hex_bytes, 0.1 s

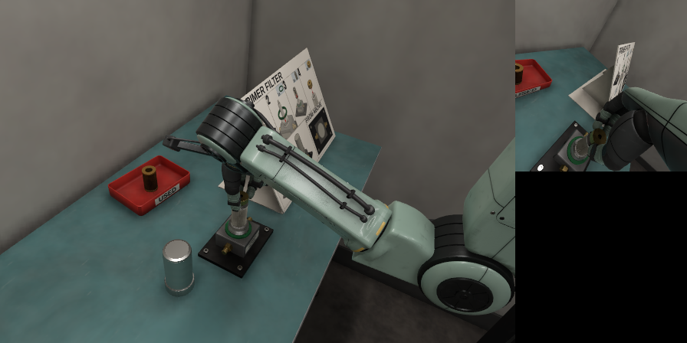R 9 487 523, 0 100 0, 34 0 94, 25, tips 21 33 149, 32 77 150, 8 77 150, -14 51 68. Camera 636, 5 63 78, 100 -9 0

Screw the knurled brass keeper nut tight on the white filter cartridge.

8008008007F97F479DC8E7F97F37FF80080080080080C7FF800800800
